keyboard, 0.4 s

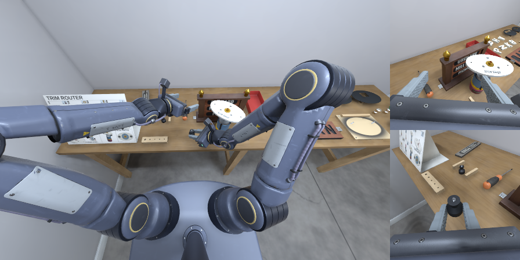R -10 593 369, -69 56 46, 55 -1 83, 30. L -41 418 435, 54 47 70, 79 -1 -61, 104. Base. Head -3 56. Camera 727, 0 83 55, 100 0 0

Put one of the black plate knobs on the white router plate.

R> d96 r3 s19 e11 x30 L> d50 f57 w12 i6 e14 l7
